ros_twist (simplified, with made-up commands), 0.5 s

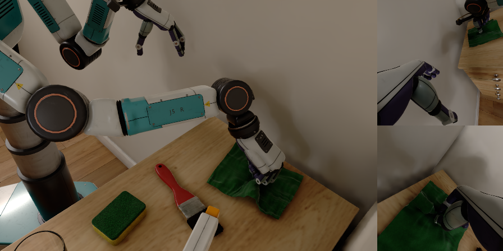R 700 -267 818, -3 2 -100, 83 -55 -4, 0, tips 15 41 122, 17 55 121, 7 34 79, -8 30 72, -17 30 64. L 449 37 969, 0 0 -100, -100 0 0, 93, tips 15 10 122, 21 -103 119, 4 -105 123, -13 -106 119, -28 -102 98. Camera 524 -705 1360, 1 75 -66, 100 1 3

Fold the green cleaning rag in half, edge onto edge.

right_twist: {linear: {x: 0.001, y: 0.002, z: 0.105}, angular: {x: 0.00, y: 0.00, z: 0.00}}
right_gripper: {position: 0.000}
right_thumb: {thumb_x: 0.000, thumb_y: 0.000, thumb_z: 0.000}
right_index: {index_x: 0.000, index_y: 0.000, index_z: 0.000}
right_middle: {middle_x: -0.001, middle_y: -0.001, middle_z: -0.008}
right_ring: {ring_x: 0.000, ring_y: -0.003, ring_z: -0.010}
right_little: {little_x: 0.000, little_y: 0.001, little_z: -0.008}
left_twist: {linear: {x: 0.000, y: 0.000, z: 0.000}, angular: {x: 0.00, y: 0.00, z: 0.00}}
left_gripper: {position: 0.093}
left_thumb: {thumb_x: 0.000, thumb_y: 0.000, thumb_z: 0.000}
left_index: {index_x: 0.000, index_y: 0.000, index_z: 0.000}
left_middle: {middle_x: 0.000, middle_y: 0.000, middle_z: 0.000}
left_ring: {ring_x: 0.000, ring_y: 0.000, ring_z: 0.000}
left_little: {little_x: 0.000, little_y: 0.000, little_z: 0.000}
